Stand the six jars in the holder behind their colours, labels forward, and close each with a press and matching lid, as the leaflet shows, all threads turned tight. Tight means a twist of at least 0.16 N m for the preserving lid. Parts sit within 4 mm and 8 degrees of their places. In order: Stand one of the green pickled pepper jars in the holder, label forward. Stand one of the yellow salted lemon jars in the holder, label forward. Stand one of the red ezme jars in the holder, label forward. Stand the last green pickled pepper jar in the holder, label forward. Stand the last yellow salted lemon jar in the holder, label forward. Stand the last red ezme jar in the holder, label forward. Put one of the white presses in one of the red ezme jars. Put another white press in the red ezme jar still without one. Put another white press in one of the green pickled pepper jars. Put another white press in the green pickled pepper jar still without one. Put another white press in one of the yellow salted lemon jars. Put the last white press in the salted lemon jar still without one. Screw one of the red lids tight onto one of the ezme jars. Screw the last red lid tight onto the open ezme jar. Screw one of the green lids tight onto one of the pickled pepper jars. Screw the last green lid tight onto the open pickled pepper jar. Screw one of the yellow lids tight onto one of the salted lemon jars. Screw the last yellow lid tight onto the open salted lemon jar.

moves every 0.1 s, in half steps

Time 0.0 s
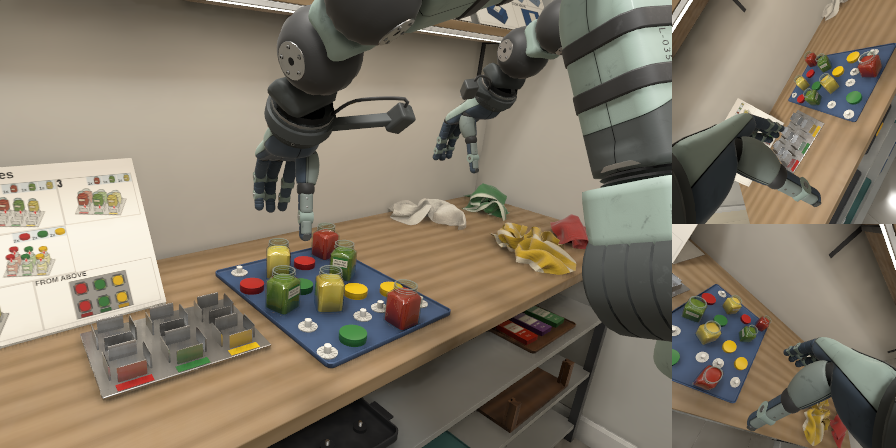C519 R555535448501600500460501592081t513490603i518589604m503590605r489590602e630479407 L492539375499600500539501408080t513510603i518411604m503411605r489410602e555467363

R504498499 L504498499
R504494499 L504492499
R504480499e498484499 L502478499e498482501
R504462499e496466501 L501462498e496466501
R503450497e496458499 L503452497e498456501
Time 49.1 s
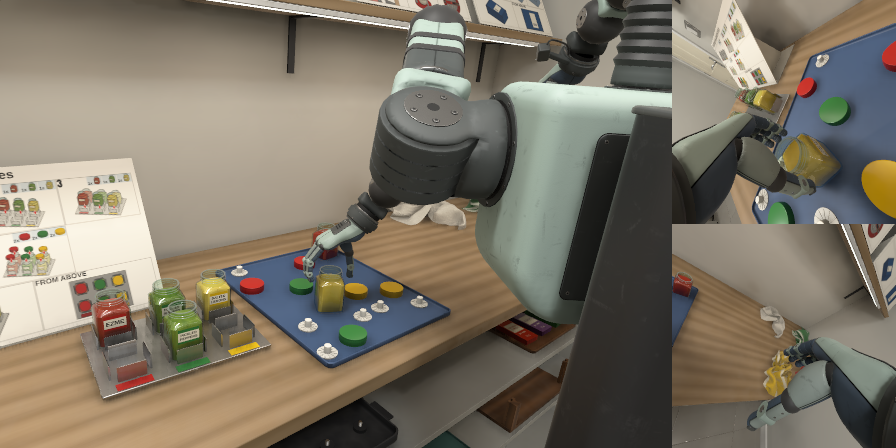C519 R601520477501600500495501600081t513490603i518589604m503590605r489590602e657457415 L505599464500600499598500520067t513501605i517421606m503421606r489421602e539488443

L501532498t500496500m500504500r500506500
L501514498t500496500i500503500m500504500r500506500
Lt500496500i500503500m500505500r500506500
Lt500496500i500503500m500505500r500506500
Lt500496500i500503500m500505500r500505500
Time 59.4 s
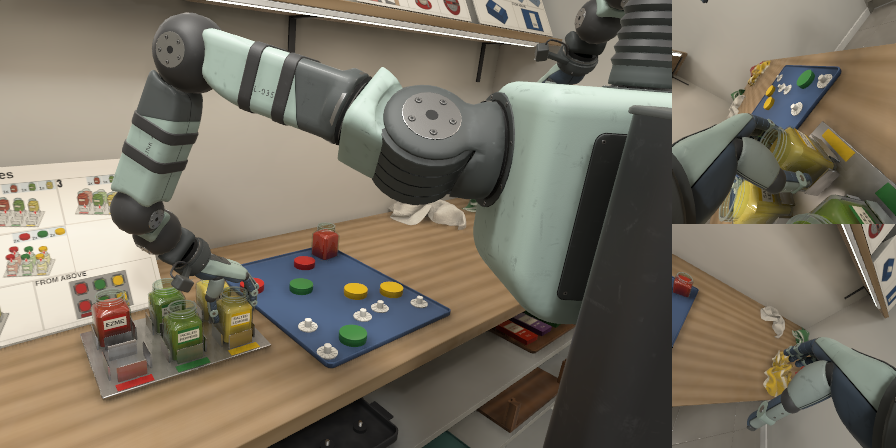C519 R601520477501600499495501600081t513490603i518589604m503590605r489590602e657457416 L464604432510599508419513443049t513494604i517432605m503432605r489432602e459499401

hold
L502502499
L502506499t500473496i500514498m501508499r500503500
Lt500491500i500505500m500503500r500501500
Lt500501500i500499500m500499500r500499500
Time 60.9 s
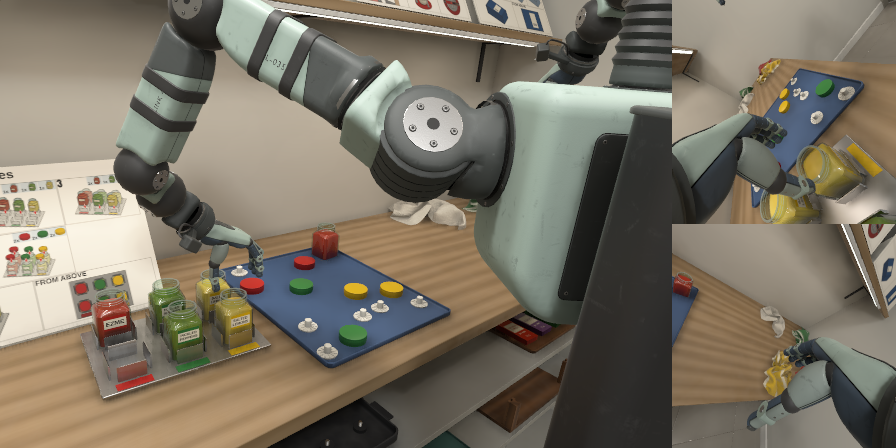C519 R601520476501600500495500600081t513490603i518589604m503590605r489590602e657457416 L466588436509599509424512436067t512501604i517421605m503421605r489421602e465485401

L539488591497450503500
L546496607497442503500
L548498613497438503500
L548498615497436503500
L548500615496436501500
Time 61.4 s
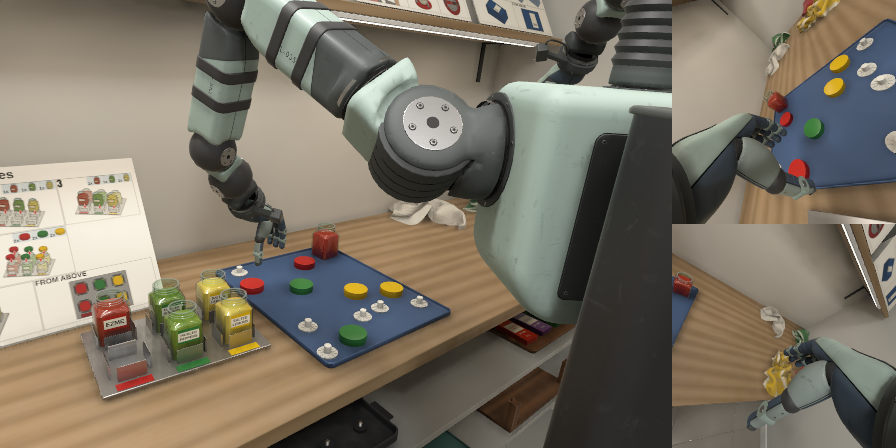C519 R601520477501600499495501600081t513490603i518589604m503590605r489590602e657457416 L477587464502600508467508406067t513501604i517421605m503421605r489420602e474479411

L548502615494436502500
L548502615494436502500
L549500617496438501500
L549500617496438501500
L549500617496436501500
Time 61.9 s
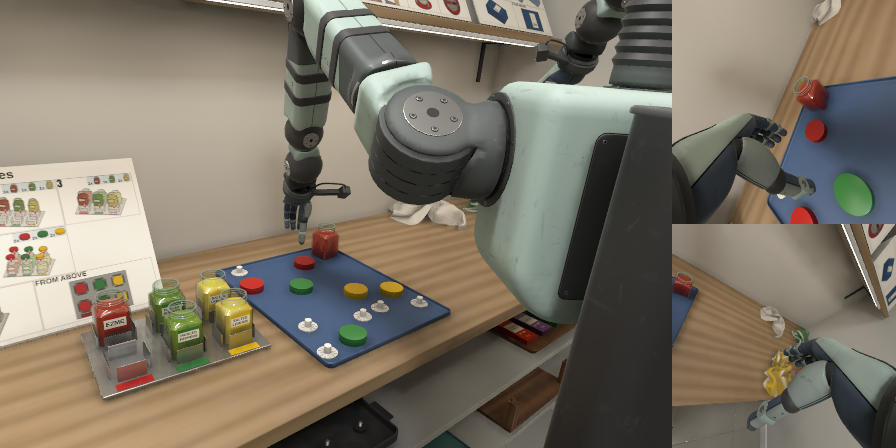C519 R601520477501600500495501600081t513490603i518589604m503590605r489590602e657457416 L489587496499600503525503403067t513501604i517421605m503421605r489420602e497481433

L547500618498436501500
L546500614498436499500
L539502599498444499500
L532504580498454499500
L523504556499466498500
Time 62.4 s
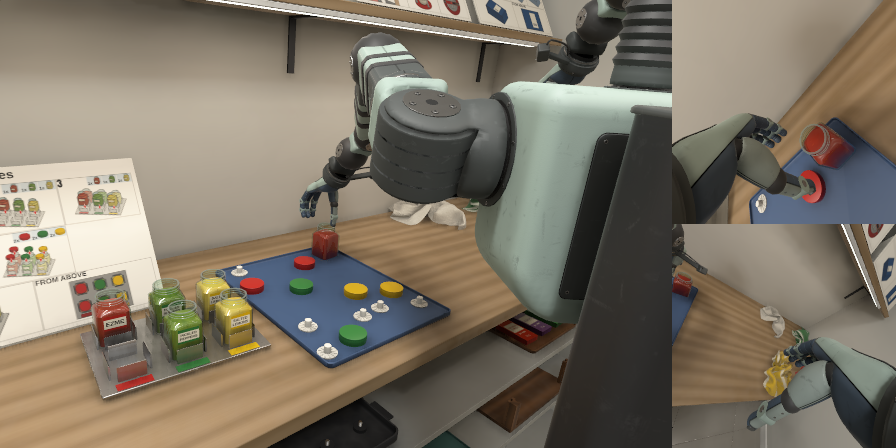C519 R601520477501600500495501600081t513490603i518589604m503590605r489590602e657457415 L500588524499600500571500429067t513501604i517421605m503421605r489420602e520500448

L516502535500478500500
L509500516501488502500
L503500503
hold
hold
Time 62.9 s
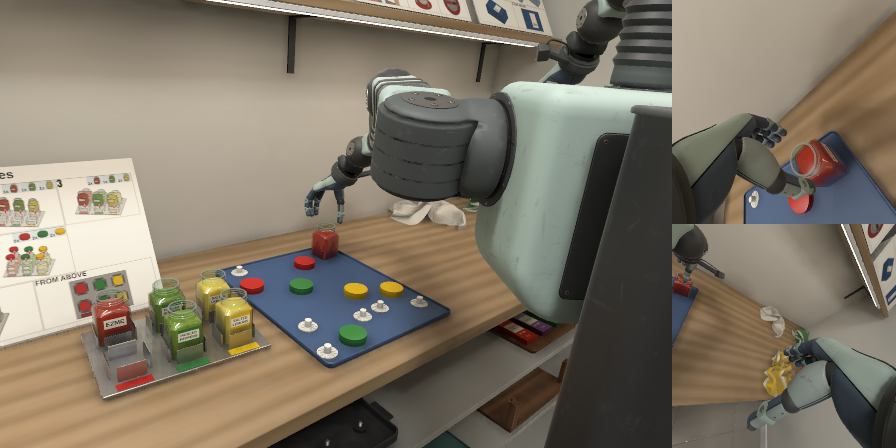C519 R601520476501600500495500600081t513490603i518589604m503590605r489590602e657457415 L502588530499600500578500437067t513501604i517421605m503421605r489420602e526510450

hold
hold
L499498496
L498498494
hold
L499498496
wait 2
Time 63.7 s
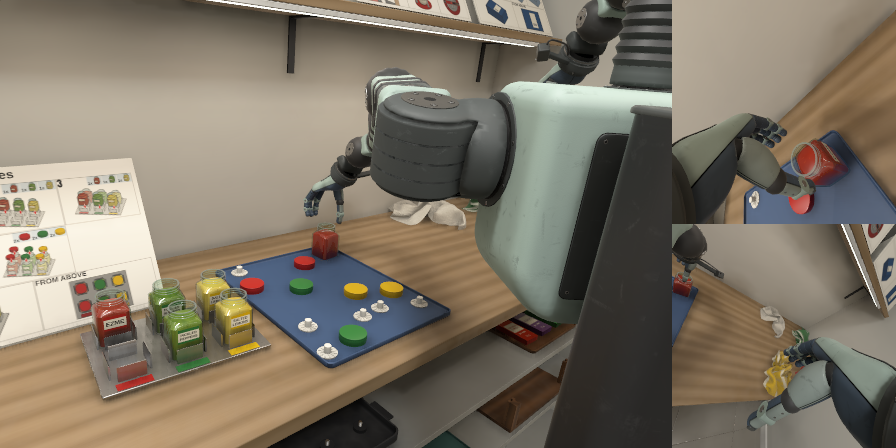C519 R601520477501600500495501600081t513490603i518589604m503590605r489590602e657457415 L502588530499600500578500437067t513501604i517421605m503421605r489420602e526510450

L501516496499512498500
L501534496499522498500
L501550496502516499500
L501556496502508499500t500496500i500502500m501502500r500501500
L501546496t500493500i500505500m501505500r500504500
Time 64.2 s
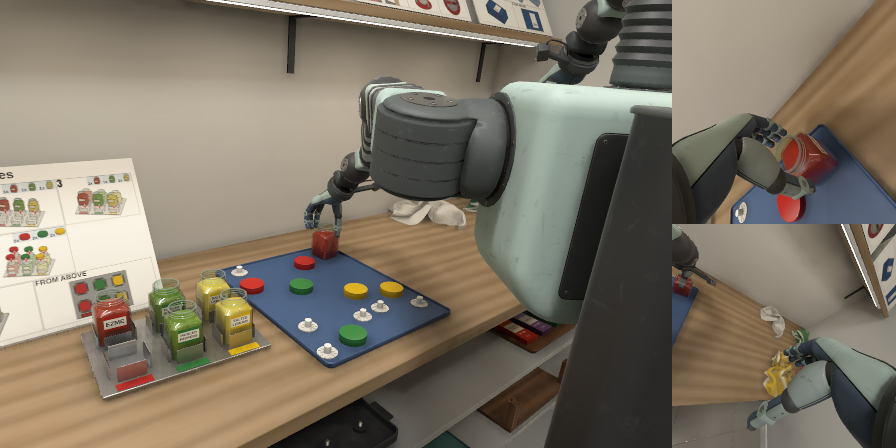C519 R601520476501600500495500600081t513490603i518589604m503590605r489590602e657457415 L502598529500600500570500429066t513500604i517421605m503421605r489420602e524515450

L499528496t500493500m500505500
L501512498t500494500i500505500m500505500r500504500
L501502496t500494500i500505500m500505500r500504500
Lt500499500i500505500m500505500r500504500
Li500501500m500505500r500505500
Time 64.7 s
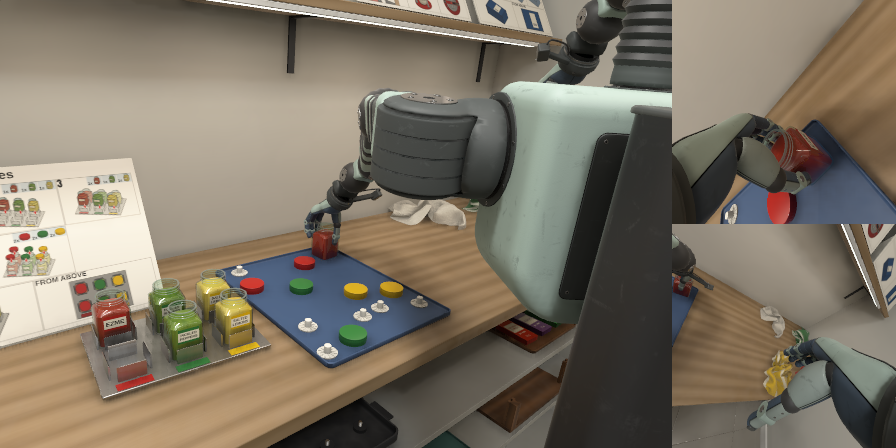C519 R601520476501600500495500600081t513490603i518589604m503590605r489590602e657457415 L502602529500600500570500429052t513493604i517428605m503429605r489427602e524518450

Lt500493500i500503500m500501500r500506500
Lt501478497i500510499m500503499r500505500
Lt502467493i500516498m500507498
Lt502466492i500518498m500509498r501505499
Lt502466491i500520497m500511498
Lt502466491
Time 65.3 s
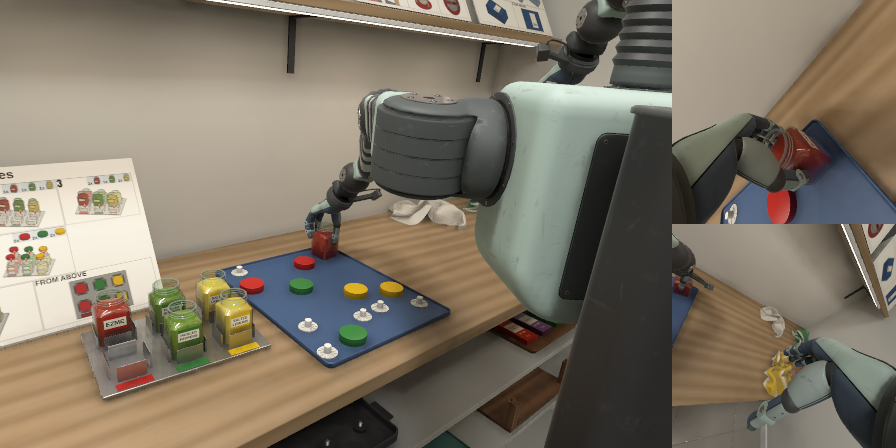C519 R601520477501600500495501600081t513490603i518589604m503590605r489590602e657457415 L502602529500600500570500429048t513490604i518430605m503430605r489430602e524518450

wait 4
L499496498
hold
hold
hold
L501474496501502502500
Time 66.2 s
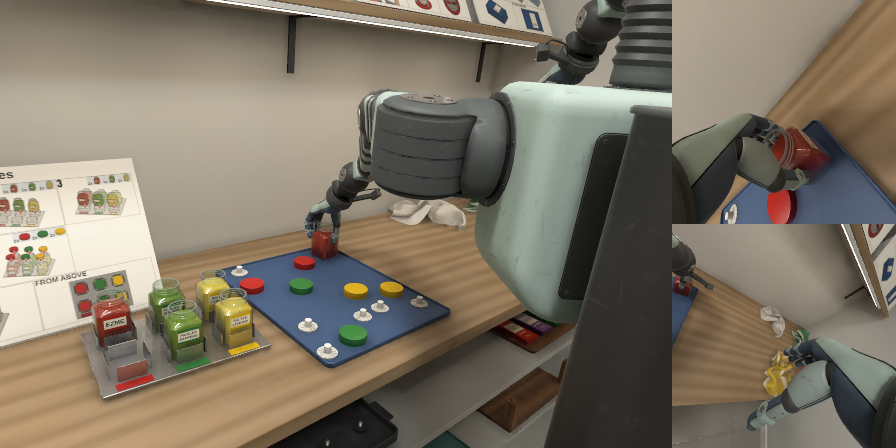C519 R601520477501600499495501600081t513490603i518589604m503590605r489590602e657457415 L502602529500600500570500429048t513490604i518430605m503430605r490430602e524518450

L495452489501504502500
L481442470500514500500e479416492
L469446444500524500500e456398479
L454452422500532500500e437398468
L449462411499536498500e428410459
